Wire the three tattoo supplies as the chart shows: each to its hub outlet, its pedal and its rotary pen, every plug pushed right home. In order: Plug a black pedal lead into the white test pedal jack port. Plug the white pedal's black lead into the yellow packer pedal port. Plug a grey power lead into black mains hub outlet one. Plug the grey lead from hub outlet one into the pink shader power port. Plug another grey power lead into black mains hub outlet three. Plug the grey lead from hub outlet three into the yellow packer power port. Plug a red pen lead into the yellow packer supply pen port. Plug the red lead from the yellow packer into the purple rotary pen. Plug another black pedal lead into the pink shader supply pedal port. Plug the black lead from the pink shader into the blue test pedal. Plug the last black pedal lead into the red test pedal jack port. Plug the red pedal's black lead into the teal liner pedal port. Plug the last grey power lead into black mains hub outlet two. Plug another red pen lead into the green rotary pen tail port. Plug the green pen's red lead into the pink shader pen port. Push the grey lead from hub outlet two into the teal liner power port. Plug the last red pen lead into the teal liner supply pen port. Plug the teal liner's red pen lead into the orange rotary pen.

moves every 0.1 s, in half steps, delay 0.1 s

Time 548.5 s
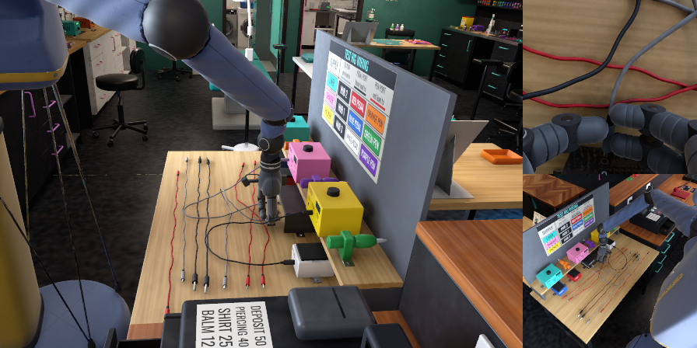C525 R513671523502600500487500599001t500487659i515509660m485511661e460520450

R509496503
R509496503
R511496503
R513496504
R516496504
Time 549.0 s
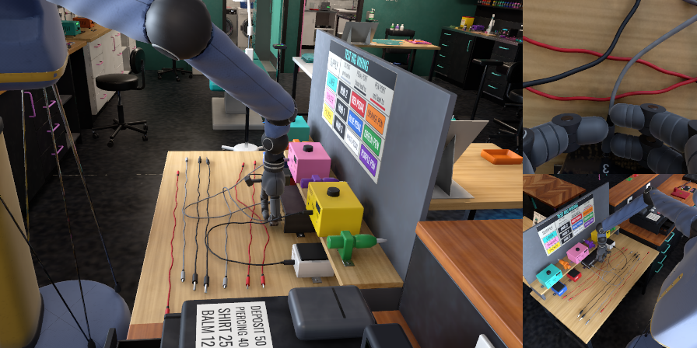C525 R515671523501600500487500599001t500487659i515509660m485511661e461521451

R518496504
R520494505
R516494504
R520494505
R523494505
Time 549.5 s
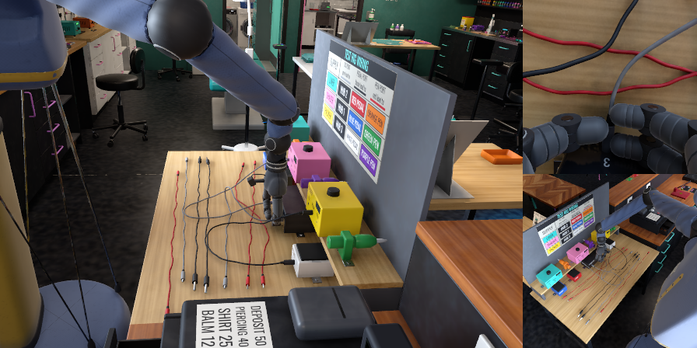C525 R516671523501600500486500599001t500487659i515509660m485511660e461521453

R499496501
R496496501
hold
hold
hold
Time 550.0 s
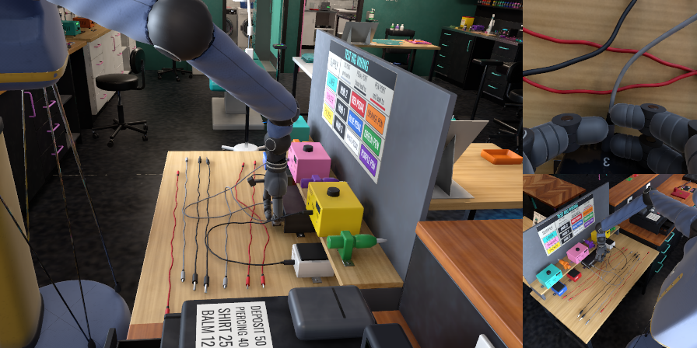C525 R516671523502600500487500599001t500487659i515509660m485511660e461521452

hold
R497494503m500487493
Rt500508494i500495496m500493496
R494494503t500498499i500505499m500503499
R493494502t500491501i500511500m500509500
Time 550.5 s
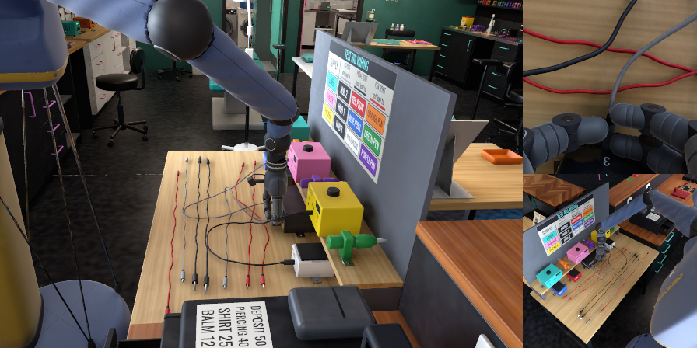C525 R516671523502600500487500599002t500486659i515510660m485511660e461521452

Rt500490501i500511501m500510500
R494492500t500493500
R489478500t500498499i500503500m500503500
R484456499
R480428497
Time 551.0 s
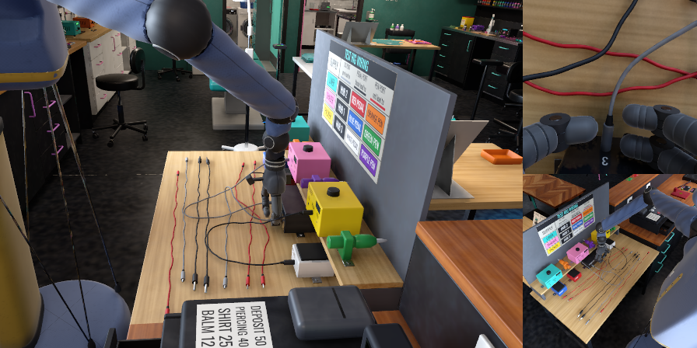C525 R515668523502600500487500599021t500477659i515521660m485521660e460519449

R480406497e488456469
R482394499e488448469
R482390499e487452471
R479394488499508501500e478456462
R477404475500520503500e474464461
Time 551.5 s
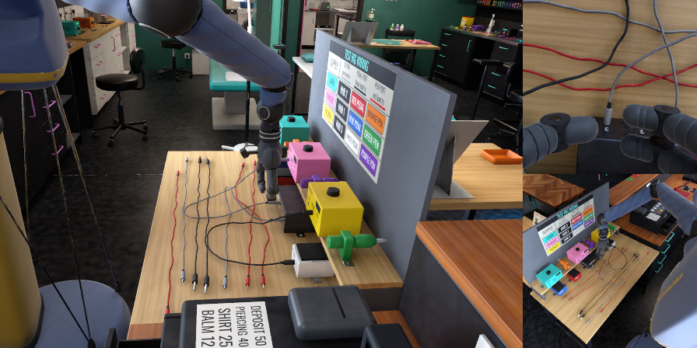C525 R510639522503600501489500599021t500478659i515521660m485521660e455506438

R475434459500530503500e470478459
R477462452500536503500e468490461
R475482448500538503500e467498462
R477492447499538501500e465498461
R478496448499538501500
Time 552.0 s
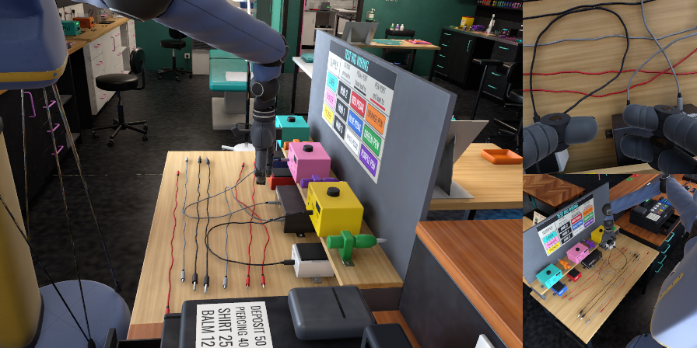C525 R504630510502600500517499599021t500478659i515521660m485521660e445502427

R479498449501538501500
R479496449501538501500
R478498448500540500500
R478496448500540500500
R478496448500538500500
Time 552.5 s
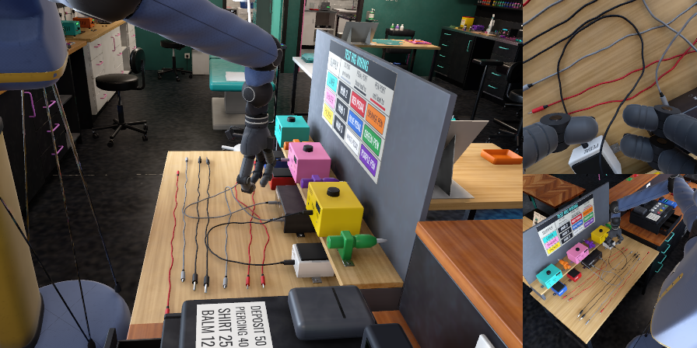C525 R499630496501600500551499586021t500478659i515521660m485521660e435502417

R479498449499538501500
R479498449500538503500
R479498449501538501500
R478498448500538500500
R478500448500538500500
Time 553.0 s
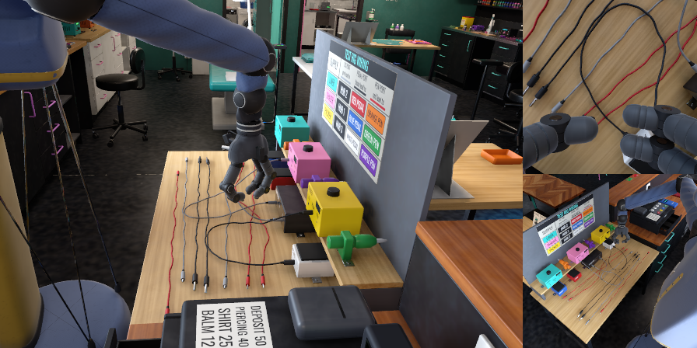C525 R495630481500600500578500562021t500478659i515521660m485521660e425502408

R478504448500538500500
R477514447500536500500
R475524445500536500500
R475538445500536500500
R474552444500534500500
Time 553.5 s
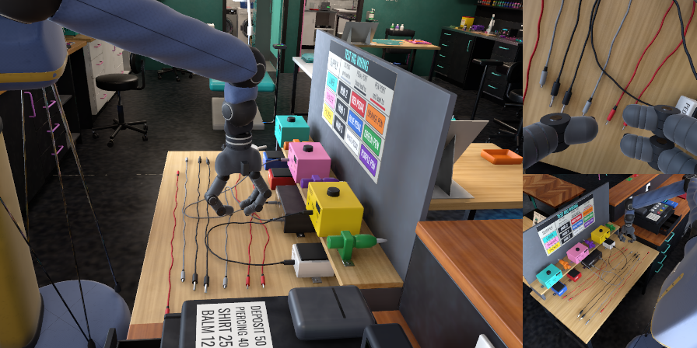C525 R488636465500600500596500529021t500478659i515521660m485521660e415502402

R475568451501526499500e486506492
R478576459501518499500
R485564472501512499500
R487546479500508500500
R493520490
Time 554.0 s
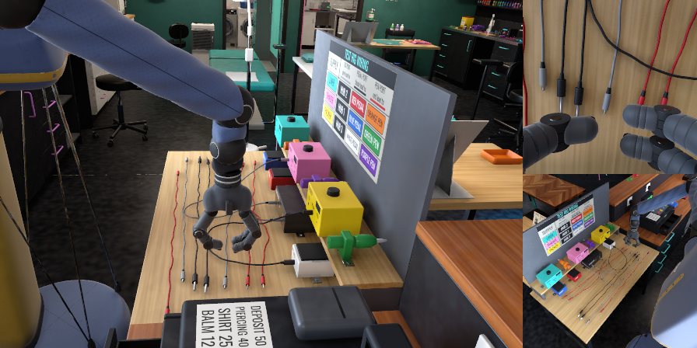C525 R484654455499600500599501512021t500478659i515521660m485521660e413504401

hold
hold
hold
hold
hold
